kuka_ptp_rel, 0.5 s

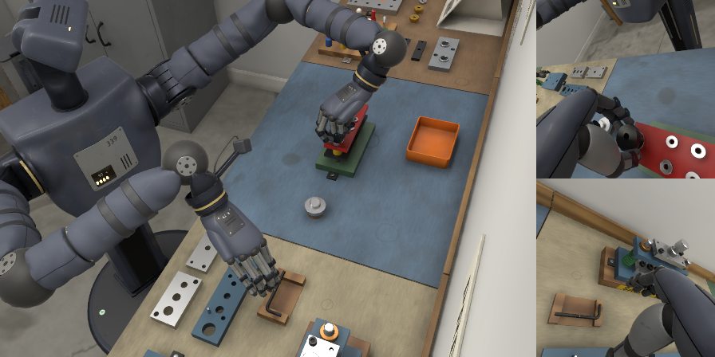R joints 103 10 -76 85 -115 97 -110, 574 37 152, 0 0 -100, 100 0 0, 96, tips 15 -12 123, 21 106 124, 4 106 125, -13 107 122, -28 104 102. L joints -35 119 33 77 150 -100 -105, 442 414 115, 0 0 -100, 37 93 0, 30, tips 15 -24 124, 24 -69 125, 6 -69 124, -10 -41 64, -21 -39 58. Torso joints 554. Camera 1002 -218 915, -54 40 -74, 68 73 -10

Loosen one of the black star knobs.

R: PTP_REL {A1 -0.01, A2 -0.11, A3 -0.03, A4 -0.25, A5 -0.01, A6 -0.06, A7 -0.12}
L: PTP_REL {A1 32.96, A2 -16.90, A3 -17.59, A4 20.31, A5 -22.30, A6 24.24, A7 59.32}
L: GRIP(14.8)
L: SET_thumb({thumb_x 0.6, thumb_y 1.6, thumb_z 1.1})
L: SET_middle({middle_x 0.4, middle_y 1.0, middle_z -0.7})
L: SET_ring({ring_x 0.1, ring_y 0.0, ring_z -3.8})
L: SET_little({little_x -0.2, little_y 0.4, little_z -3.6})
